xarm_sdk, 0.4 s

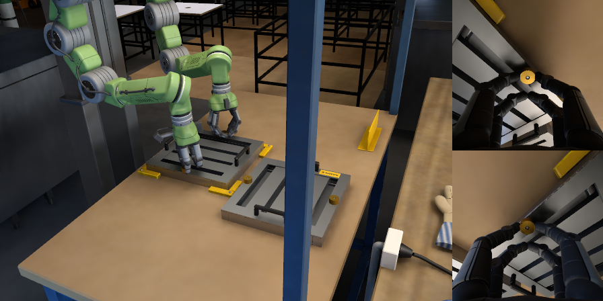R 423 -205 49, 5 6 -100, -75 66 0, 19, tips 18 -18 146, 18 18 146, -18 7 142, -18 -7 142. L 422 18 50, 6 -5 -100, 68 74 0, 19, tips 19 17 146, 18 -18 146, -18 -6 142, -18 8 143. Base. Camera 1050 -1099 709, -43 76 -49, 88 46 -5
right.set_servo_cartesian([422.7, -205.3, 49.2, 179.7, 4.4, -131.5])
right.set_gripper_position(128)
right.move_thumb(18.4, -17.5, 146.1)
right.move_index(18.4, 17.5, 145.9)
right.move_middle(-18.4, 6.5, 142.5)
right.move_ring(-18.4, -6.8, 142.3)
left.set_servo_cartesian([422.2, 17.9, 50.2, 179.8, 4.5, 137.4])
left.set_gripper_position(127)
left.move_thumb(18.7, 17.0, 146.4)
left.move_index(18.4, -17.8, 146.4)
left.move_middle(-18.4, -6.4, 142.5)
left.move_ring(-18.4, 7.7, 142.5)
base.move(0.0, 0.0, 0.0)

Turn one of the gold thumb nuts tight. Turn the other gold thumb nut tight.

right.set_servo_cartesian([427.1, -221.5, 49.5, 179.7, 3.8, -188.9])
right.set_gripper_position(27)
right.move_thumb(18.4, -9.5, 143.2)
right.move_index(18.4, 6.2, 141.7)
right.move_middle(-18.4, 4.6, 141.5)
right.move_ring(-18.4, -4.3, 141.2)
left.set_servo_cartesian([406.3, 12.8, 50.6, 179.7, 4.1, 80.4])
left.set_gripper_position(27)
left.move_thumb(18.5, 7.9, 142.7)
left.move_index(18.4, -4.3, 141.8)
left.move_middle(-18.4, -4.4, 141.3)
left.move_ring(-18.4, 6.2, 141.9)
